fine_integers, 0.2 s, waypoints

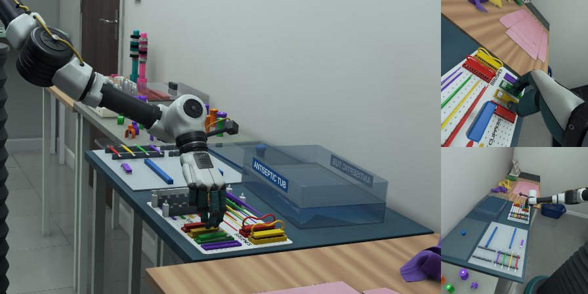R 209 -768 32, 0 0 -100, -33 -94 0, 17, tips 14 31 124, 24 63 125, 6 63 126, -10 42 57, -22 41 52. Base. Camera -820 -1747 542, 71 66 -24, 69 -72 6
20905,-76850,3218,30965,-5298,-18,1695,1437,3112,12428,2368,6270,12513,607,6343,12561,-974,4199,5711,-2209,4129,5194,0,0,0

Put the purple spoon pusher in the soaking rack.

20917,-76800,4938,30984,-5300,-18,1718,1439,3175,12420,2366,6253,12513,602,6266,12562,-980,4107,6051,-2197,4123,5496,0,-6,0
